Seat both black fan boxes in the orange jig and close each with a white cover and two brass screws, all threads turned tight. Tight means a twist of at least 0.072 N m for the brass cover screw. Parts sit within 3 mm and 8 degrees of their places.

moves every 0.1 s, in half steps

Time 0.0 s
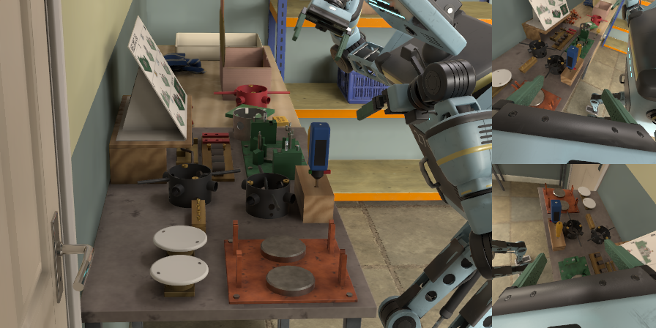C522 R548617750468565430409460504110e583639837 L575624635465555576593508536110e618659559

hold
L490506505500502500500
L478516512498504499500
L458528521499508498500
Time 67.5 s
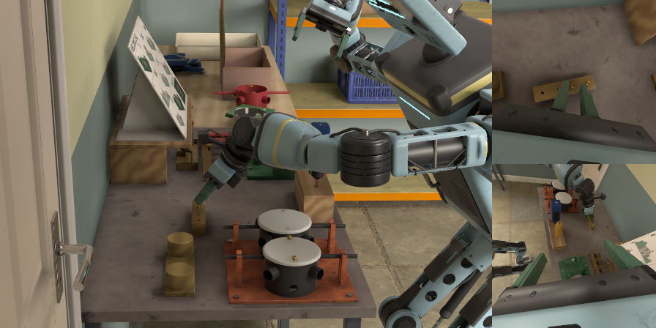C522 R548617750468565430409460504110e582639836 L479690674446582520534500594021e562637608

L488516505
L493512502
hold
hold
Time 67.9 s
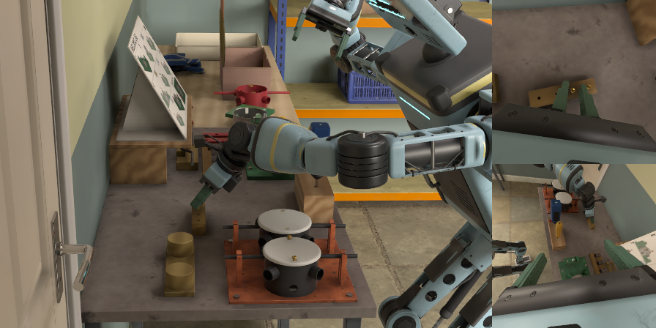C522 R548617750468565430409460504110e582639836 L477693674446582520534500594021e561639610

L500500500500500500479
hold
hold
hold
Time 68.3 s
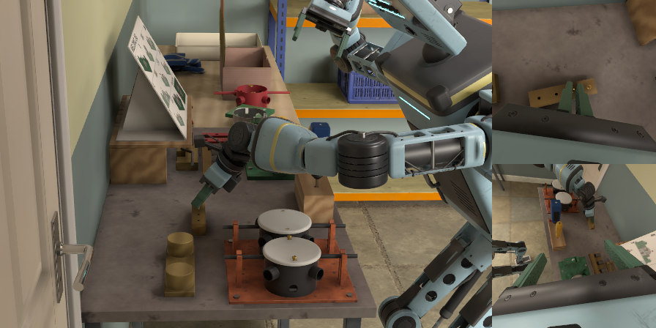C522 R548617750468564430409460504110e582639836 L477693674446582520534500594008e561639610

hold
hold
L500494500
L500488500
L500476500
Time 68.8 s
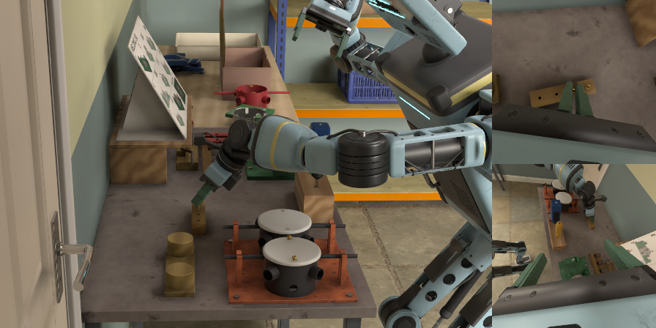C522 R548617750468564430409460504110e582639836 L477691674446582520534500594008e561638610

L502468499
L512464489500498500500
L524464476500494500500
L545460455502492501500e524468440
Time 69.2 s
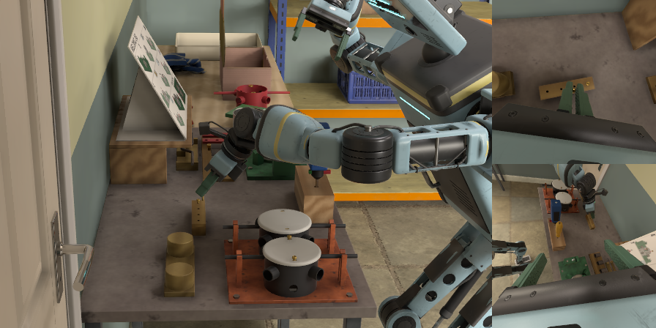C522 R548617750468564430409460504110e582639836 L481683671446582518532500595008e563634606

L562456437500490500500
L572460427500490500500
L574466428501490498500
L576472427501490498500
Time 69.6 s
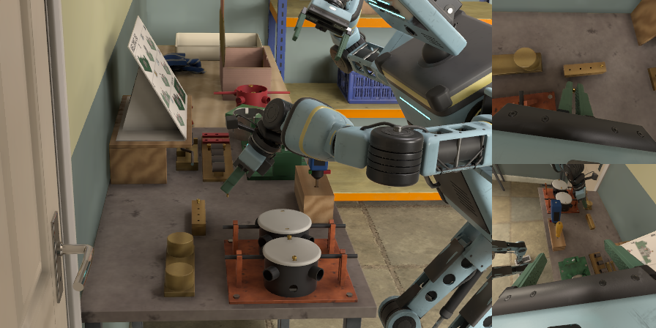C522 R548617750468564430409460504110e582639836 L497675655444582514524500597008e572628588

L578476427500490500500e565480423
L579480425500490500500
L579484425499490498500
L580492426499490498500
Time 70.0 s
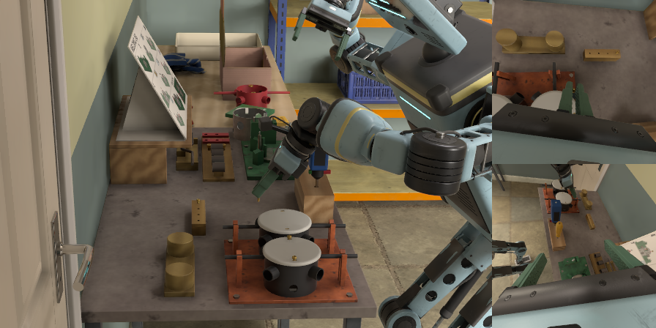C522 R548617750468564430409460504110e582640836 L514671639443582510517500599008e587625573

L580500426501488498500
L573508430501488498500e581504447
L562514437500490500500e575504460
L548516452500492500500
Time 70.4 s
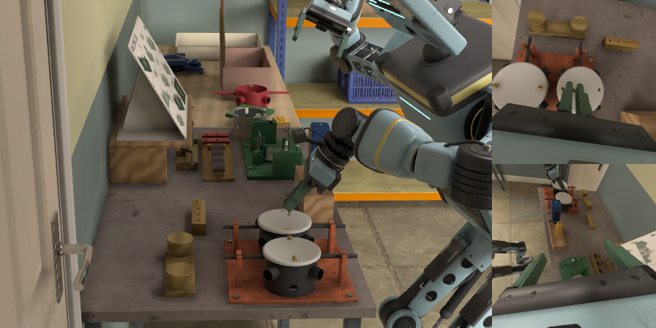C522 R548616750468564430409460504110e582640836 L529672625442581506509500600008e604626561

L534514464
L519512478499498498500
L509506490
L503502497500498500500
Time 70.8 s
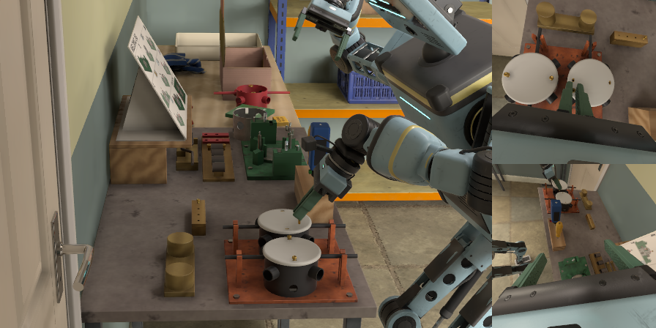C522 R548617750468564430409460504110e582640836 L532674621443582504508500600008e611628558

hold
L500500500
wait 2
L492502500
L484504499
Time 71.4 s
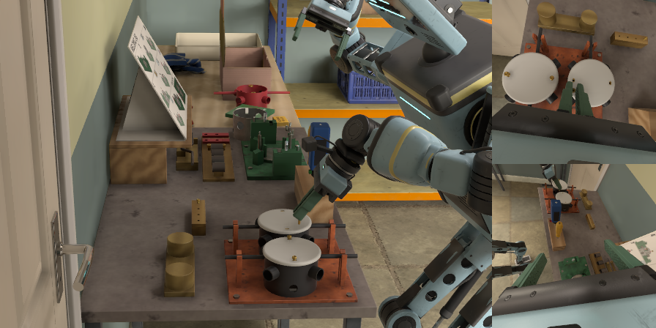C522 R548617750468564430409460504110e582640836 L532674621443582504507500600008e611628558

L479506502
L477506501
L481504501
L485504500
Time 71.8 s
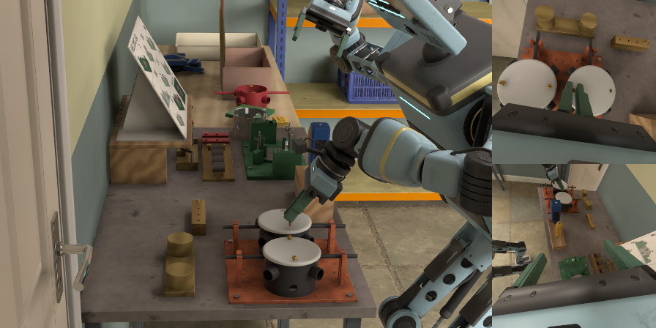C522 R548617750468565430409460504110e582639836 L527676621443582504507500600008e607629559

L492506500
L496508499
L500508500
L500510500
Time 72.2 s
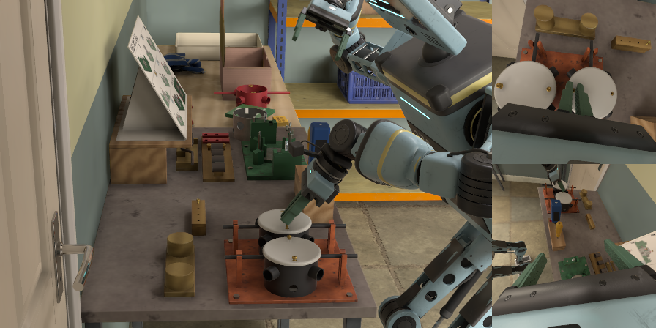C522 R548617750468565430409460504110e582639836 L526677621443582504507500600008e607629560

L500512500
L500512500
hold
hold
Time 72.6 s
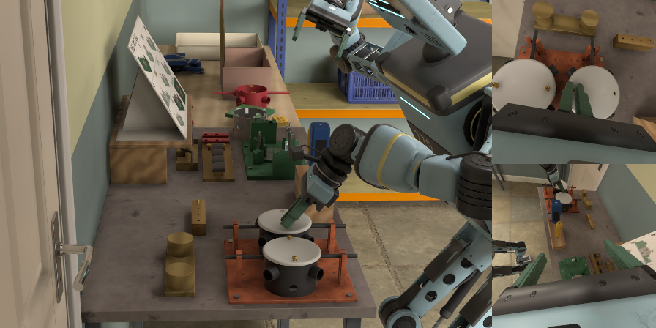C522 R548617750468564430409460504110e582639836 L526679621443582504507500600008e606630560

hold
L500500500500500500513
hold
hold
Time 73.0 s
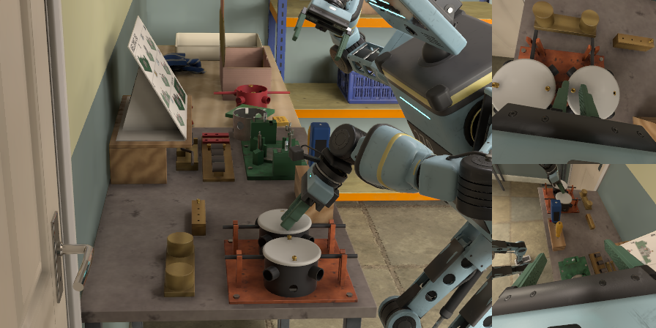C522 R548617750468564430409460504110e582640836 L526679621443582504507500600021e606630560

hold
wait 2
L500492500
L500484500
L500476500
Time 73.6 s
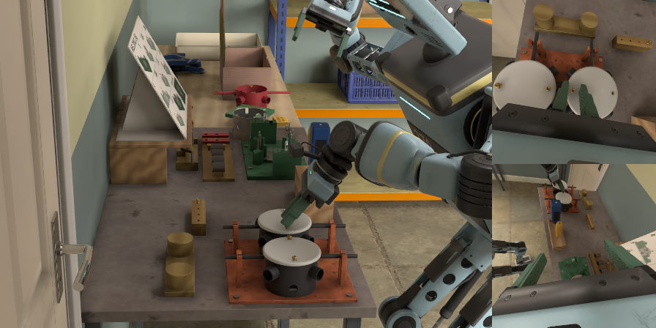C522 R548617750468564430409460504110e582640836 L526677621443582504507500600021e607630560

L499472502
L493476510500504500500e493482504
L481484523500508500500
L462494545500512500500
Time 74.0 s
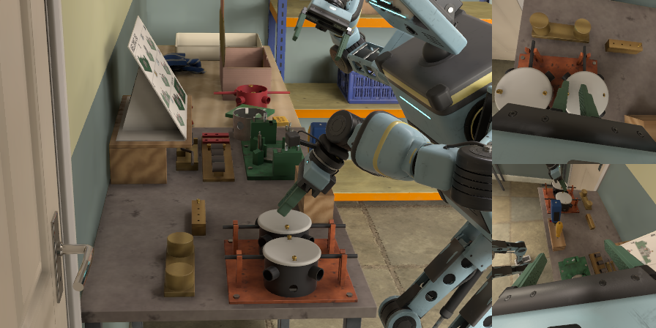C522 R548617750468564430409460504110e582640836 L523672625443582507511500599021e604627561

L445502565501514498500
L437510577499516498500
L438516582498516499500e420500558
L441522580500514500500e429502558
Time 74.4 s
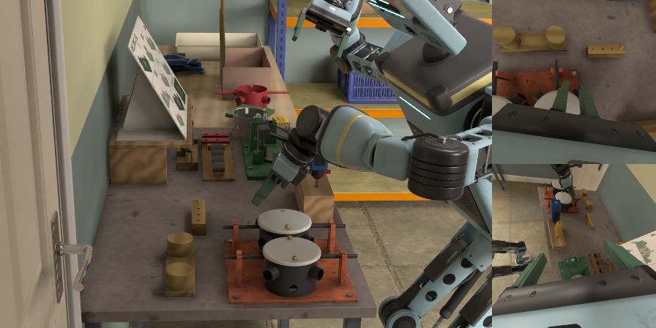C522 R548617750468565430409460504110e582639836 L510675641445583512522500597021e588627571

L441522580502514501500e434510560
L441524580500512500500e437514565
L443526581499512502500e443514566
L443526581499512502500e445514573
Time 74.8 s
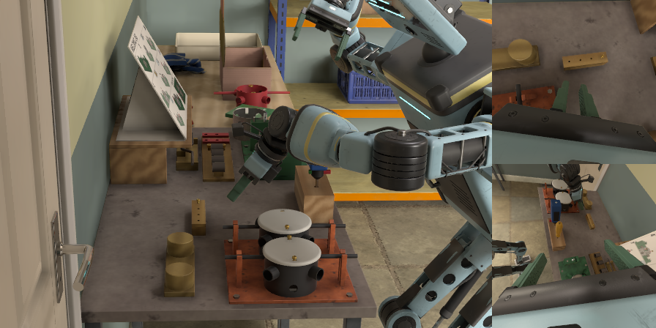C522 R548617750468565430409460504110e582639836 L497681659446583518532500595021e574629586

L445528580499512502500
L451524575501512502500
L457524567501510502500
L466518550501506502500
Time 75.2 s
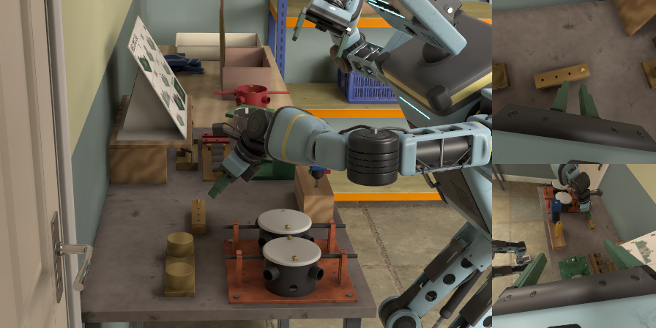C522 R548617750468565430409460504110e582639836 L487686675447582522539500592021e565633601

L477512537500504500500
L487506523500504500500
L494504513
L497502503
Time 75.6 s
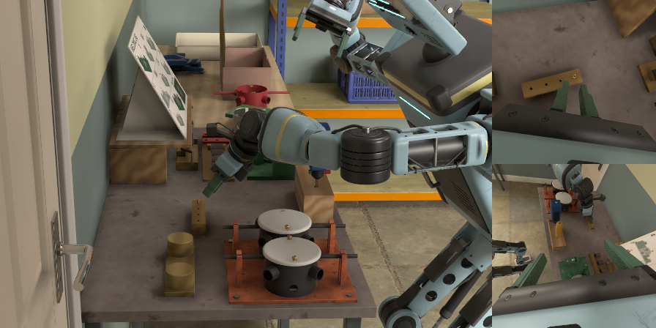C522 R548617750468565430409460504110e582639836 L484687679448582524541500591021e562635607

hold
hold
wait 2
L493502504
L484506506
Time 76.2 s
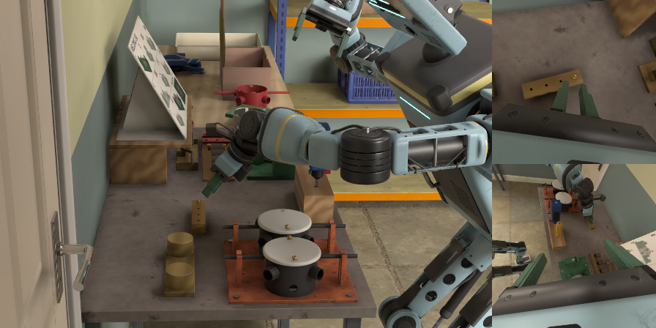C522 R548617750468564430409460504110e582639836 L484687679448582524541500591021e562635608

L476510510
L474514511
L478516510
L483516508
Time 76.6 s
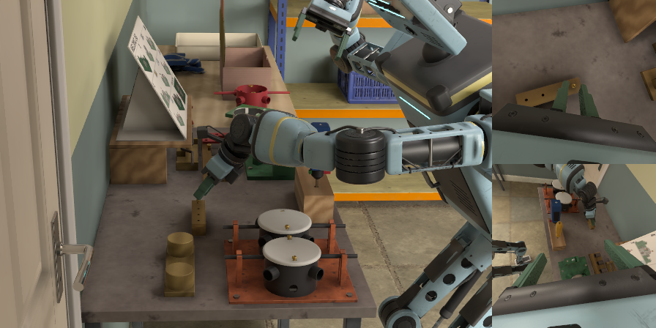C522 R548617750468565430409460504110e582639836 L478690681448582524541500591021e560638613

L488514505
L493512502
L498506501
hold
